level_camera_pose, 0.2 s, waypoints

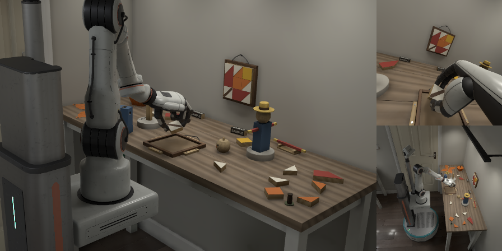R -37 621 1874, 16 91 38, 89 -30 34, 45, tips 22 32 176, 34 98 178, 9 98 178, -14 60 80, -31 59 72. Base. Camera 1499, 1 32 95, 100 -3 0
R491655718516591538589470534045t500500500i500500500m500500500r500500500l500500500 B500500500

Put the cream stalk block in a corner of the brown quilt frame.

R483657714509596526583478551030t501510498i499494499m500494499l501500501
